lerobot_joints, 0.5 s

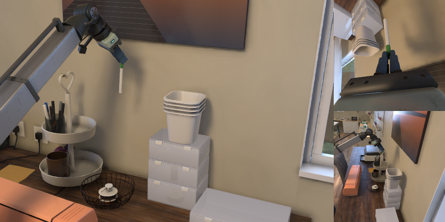R joints -42 121 250 226 -12 -82 26, 802 614 1341, 60 26 -76, -27 96 11, 10. Camera 428 -778 1628, 35 88 -32, 93 -36 3
{"j1.pos": -41.9, "j2.pos": 121.2, "j3.pos": 250.2, "j4.pos": 225.9, "j5.pos": -12.2, "j6.pos": -82.2, "j7.pos": 25.5, "grip.pos": 11}

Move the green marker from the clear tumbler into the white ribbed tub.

{"j1.pos": -34.8, "j2.pos": 121.1, "j3.pos": 284.0, "j4.pos": 260.5, "j5.pos": -11.6, "j6.pos": -85.0, "j7.pos": 18.8, "grip.pos": 0}
